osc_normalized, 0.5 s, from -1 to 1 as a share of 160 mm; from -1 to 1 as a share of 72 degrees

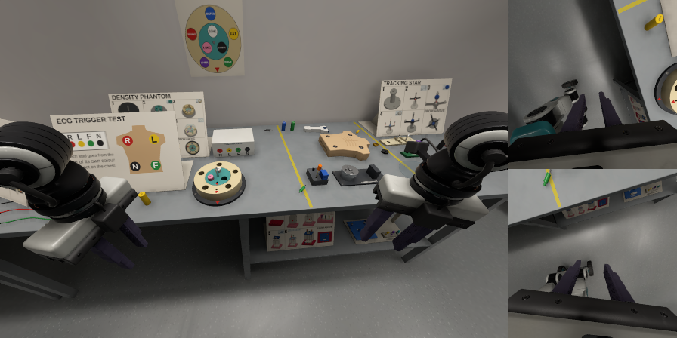R 339 -291 138, 0 0 -100, -32 -95 0, 56. L 309 258 138, -1 0 -100, 99 -16 -1, 33. Base. Head 0 41. Camera 155 -1 512, 75 0 -66, 0 -100 0

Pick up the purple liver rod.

[-0.002, -0.001, -0.001, 0.000, 0.000, 0.000, 0.12, 0.001, -0.002, 0.000, 0.000, 0.000, 0.000, 0.48, -0.897, 0.136, -0.232, 0.000, 0.000]
